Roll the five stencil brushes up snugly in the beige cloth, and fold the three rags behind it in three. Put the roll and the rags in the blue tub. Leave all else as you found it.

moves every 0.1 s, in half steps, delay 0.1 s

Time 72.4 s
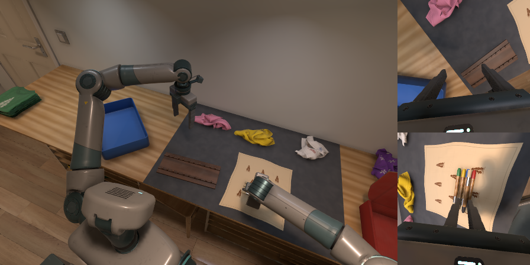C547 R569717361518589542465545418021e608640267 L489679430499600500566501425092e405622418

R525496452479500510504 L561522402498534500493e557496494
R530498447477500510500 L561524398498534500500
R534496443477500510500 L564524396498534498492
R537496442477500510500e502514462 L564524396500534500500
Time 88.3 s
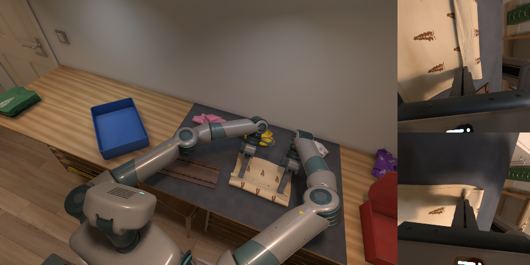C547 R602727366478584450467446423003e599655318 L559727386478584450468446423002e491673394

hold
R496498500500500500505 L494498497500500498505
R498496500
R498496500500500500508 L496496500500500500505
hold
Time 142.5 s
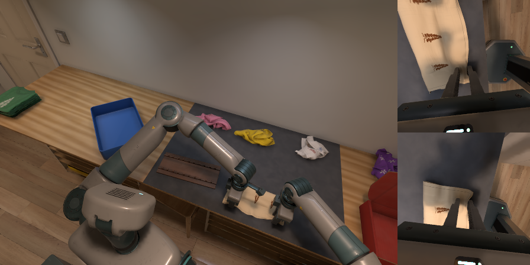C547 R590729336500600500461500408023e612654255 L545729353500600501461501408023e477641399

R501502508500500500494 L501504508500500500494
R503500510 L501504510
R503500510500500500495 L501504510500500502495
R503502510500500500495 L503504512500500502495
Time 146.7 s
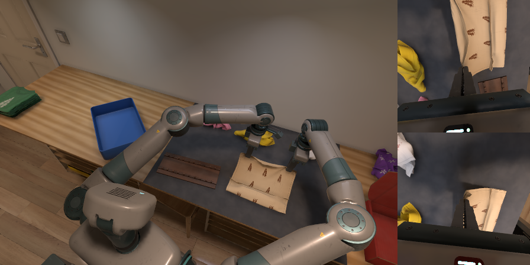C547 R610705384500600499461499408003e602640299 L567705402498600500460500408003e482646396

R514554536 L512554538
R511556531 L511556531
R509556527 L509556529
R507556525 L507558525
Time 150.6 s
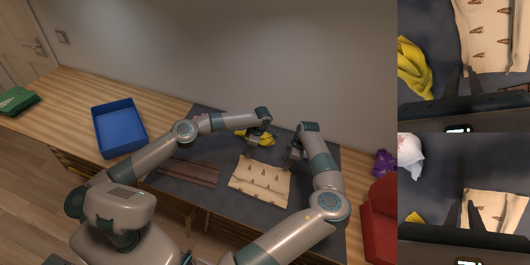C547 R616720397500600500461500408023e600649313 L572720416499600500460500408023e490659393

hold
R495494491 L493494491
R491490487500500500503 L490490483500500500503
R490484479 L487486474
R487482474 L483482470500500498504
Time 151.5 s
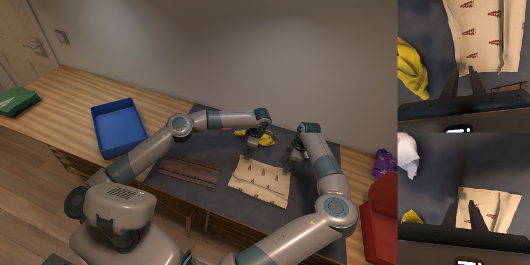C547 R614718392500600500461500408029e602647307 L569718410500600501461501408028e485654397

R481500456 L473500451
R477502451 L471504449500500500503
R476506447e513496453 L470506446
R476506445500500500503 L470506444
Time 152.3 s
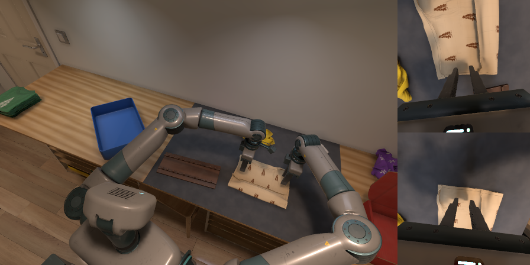C547 R608719377500600500461500408032e606645291 L562719393500600501461501408031e477648402

R479506451 L473508451e494492503
R479506455500500500503 L475508455498500500503e496492502
R482504462 L478506461
R483504468 L481504470
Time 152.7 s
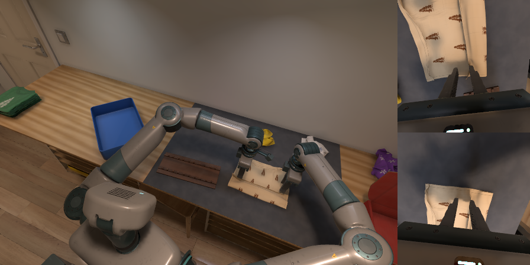C547 R605721369500600500461500408033e608646283 L558721385500600501461501408034e475646403

R490502479 L488500481
R493500487 L491500489
hold
L496498498
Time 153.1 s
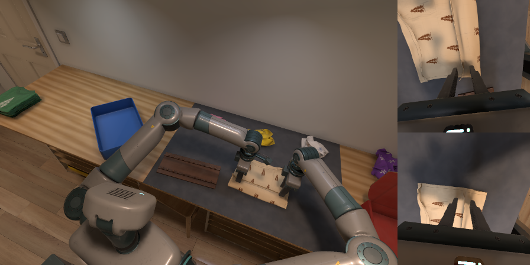C547 R603722365500600500461501408035e609646280 L556722382500600501461500408034e474645404

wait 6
L498498498
hold
hold
L498498500
hold
hold
R494494499500500500503 L499492508
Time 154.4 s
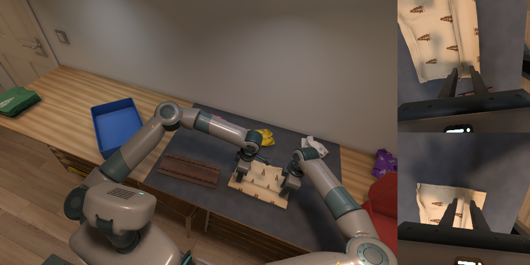C547 R603722364500600500461500408035e609647279 L556722381500600500461500408034e474645403

R492490499500500500507 L502484516
R490486501 L507478527
R488484501500500500504 L510478535
R486484500 L515484544
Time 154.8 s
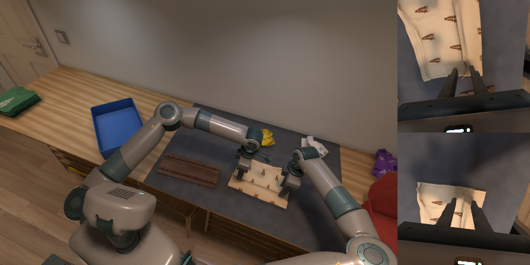C547 R602720365500600500461500408046e609646280 L557719384500600500461500408034e474645403

R482484500500500500506 L520490553
R476488499 L526494559
R468492502500500500505 L529496566e528522485
R457496503 L531498568
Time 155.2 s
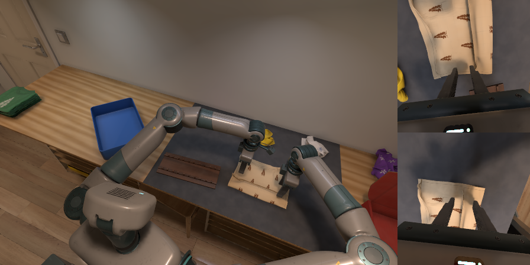C547 R600719365500600500461500408057e609645280 L561718393499600500461500408034e476647403

R451498505500500500506e492486519 L533498570
R445500506 L531498568502500500500
R443500508500500500506 L529496564
R441498508 L526498555
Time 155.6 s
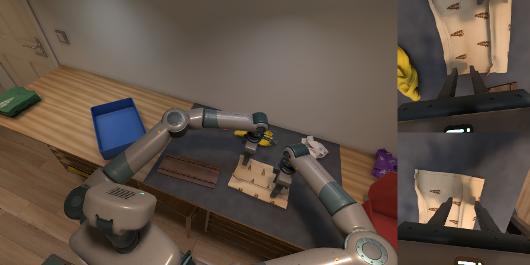C547 R592719366500600500461500408069e608643282 L567718404499600500460499408034e481651400

R441498508500500500505 L521498545
R443498508 L511498529
R447498506500500500506 L504498515
R453500505
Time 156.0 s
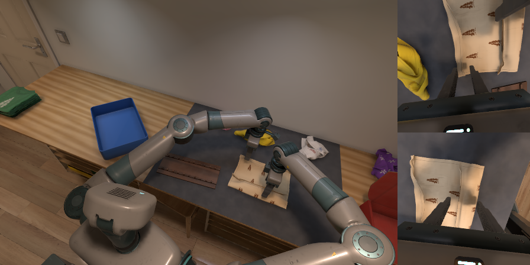C547 R583719367500600500461500408080e606641285 L570718411499600500461500408034e487655396

R461500504
R474504503
R486508500
R492516499
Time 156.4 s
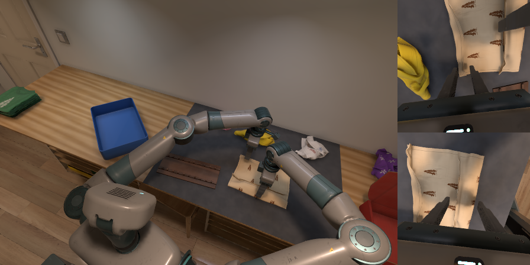C547 R578719368500600500461500408080e605640288 L570718412499600501461500408034e487656395

R496520500
R496524500e501508508
R498526500
R496524500
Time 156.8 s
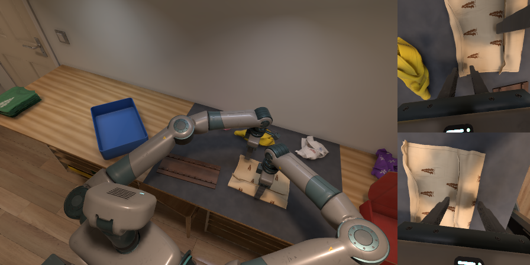C547 R577723368500600500461500408080e606641288 L571718411499600501461500408034e487656395

R498524500
R498520500
R498516500
R498510500
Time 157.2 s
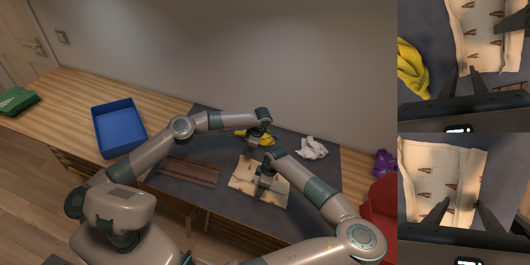C547 R577727368500600500461500408080e606643289 L571718412499600501461500408034e487656395

hold
hold
hold
hold
R496498496500500500497
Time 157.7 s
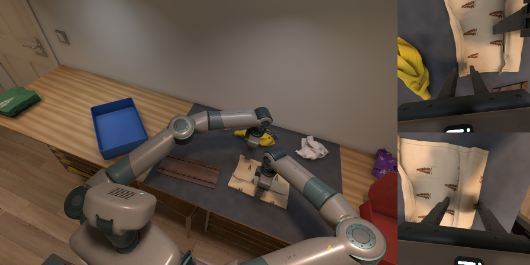C547 R578728368500600500461500408080e606643289 L571718412499600501461500408034e487656395

R495498493500500500496
R495498493500500500497
R495498493
R493498491500500500497
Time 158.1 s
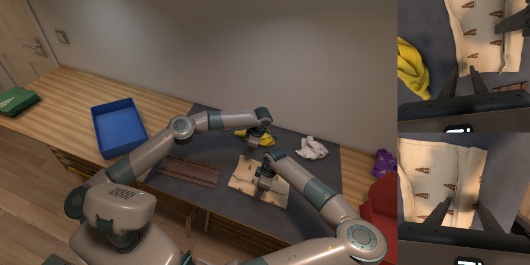C547 R577728367500600500461500408074e606643289 L571718412499600501461500408034e487656395

R493498491
R493498491500500500497
R495496491
R495496493500500500497
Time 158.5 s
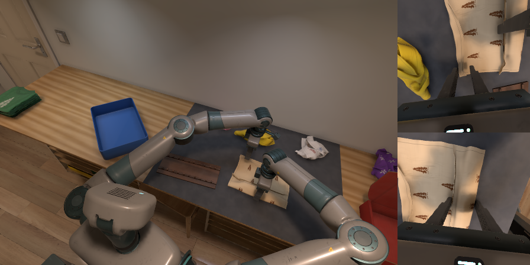C547 R577728366500600500461500408068e607644288 L571718412499600501461500408034e487656395

R495498493
R495498491500500500497
R495498491
R495498491500500500497
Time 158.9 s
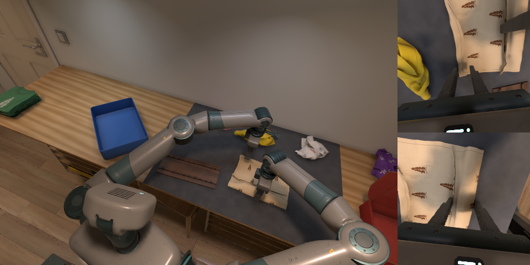C547 R576728365500600500461500408062e607644287 L571718412499600501461500408034e487656395

R495498493
R495498493500500500497
R495498493
R494498495500500500497
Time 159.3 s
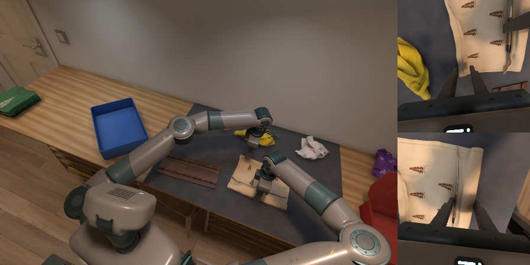C547 R576728364500600500461500408056e607644286 L571718412499600501461500408034e487656395

hold
R496498498500500500497
hold
R498498500500500500497
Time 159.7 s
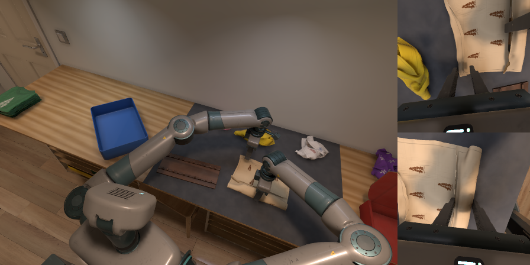C547 R576728363500600500461500408051e607644286 L571718412499600501461500408034e487656395

hold
R498496500500500500497
hold
R496498500500500498497
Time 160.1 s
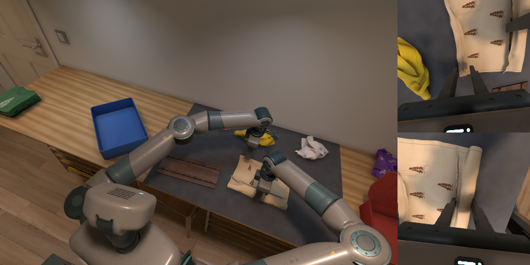C547 R576728363500600500461500408045e607644286 L571718412499600501461500408034e487656395

hold
hold
hold
R498498500500500500504
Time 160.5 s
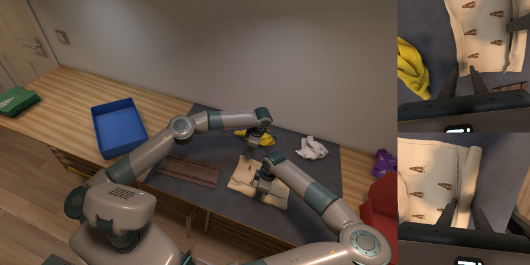C547 R576728363500600500461500408043e607644286 L571718412499600501461500408034e487656395

hold
R498498500500500500503
hold
hold
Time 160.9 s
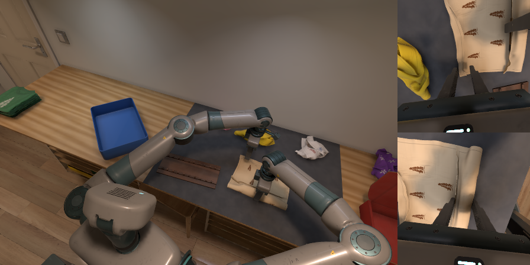C547 R576728364500600500461500408050e607644286 L571718412499600501461500408034e487656395

hold
R498492498
R498488498
R498482500
R496478500
R496474500
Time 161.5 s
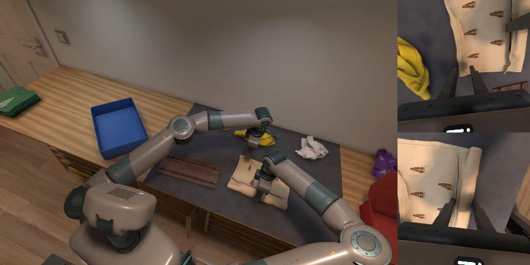C547 R576727363500600500461500408050e607643286 L571718412499600501461500408034e487656395

R496474500e494486501
R498472500
R498474500
R498474500
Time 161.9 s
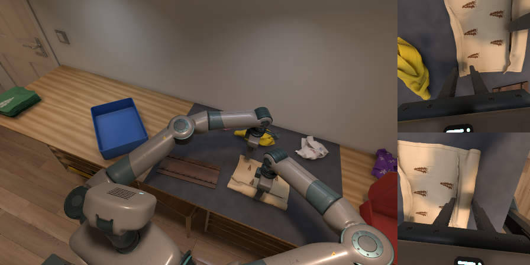C547 R576723363500600501461501408050e606641285 L571718412499600501461500408034e487656395

R500476500498500500497
R508480505
R519482512
R534486520500500500500
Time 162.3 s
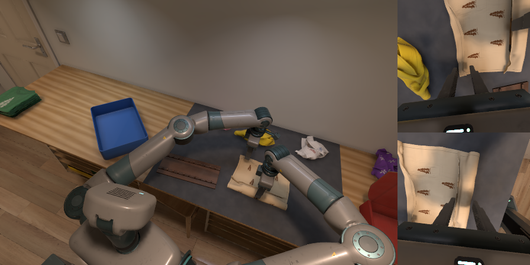C547 R576720364500600500461500408050e606640285 L571718412499600501461500408034e487656395

R546488525
R553488530
R557488534502500498495
R556488536e497504524
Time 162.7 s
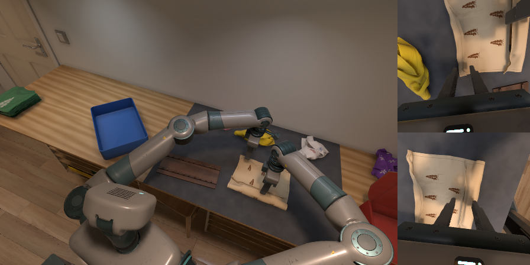C547 R583718368499600500461499408047e606641286 L571718412499600501461500408034e487656395

R556492536e497504528
R554496536e497508532 L496500500
R552500540e496510538 L496502500
R550506542 L496504500
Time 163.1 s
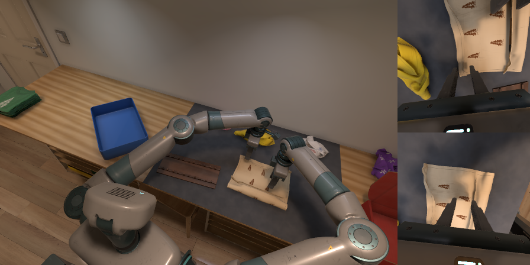C547 R592717374500600500461500408042e605641290 L571718412499600501461500408034e487656395

R549508546500500500497 L496506500
R549512546 L496508500
R549512548 L496510500
R549514548 L496510500
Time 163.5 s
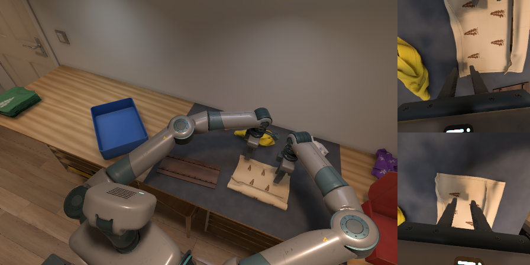C547 R601718381499600500461499408039e605644296 L571719412499600501461500408034e487656395

R547512545 L496510500500500500503
R544512543 L496510500
R538512538 L496508500
R533510534 L496508500
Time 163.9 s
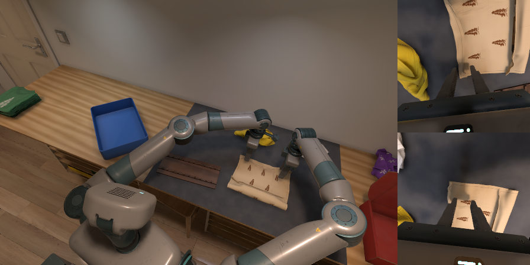C547 R609721388499600500461499408039e603647303 L571721412499600501461500408037e487657396

R527508527
R518504518
L494500497
hold
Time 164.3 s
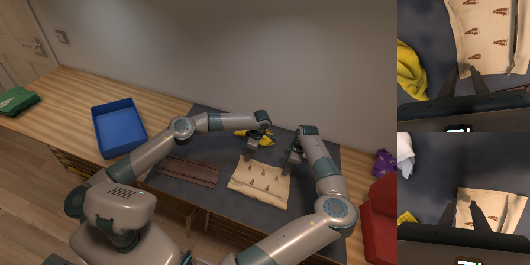C547 R614722393499600500461499408039e602650309 L571722412499600501461500408037e487658396

hold
L496498500
hold
hold
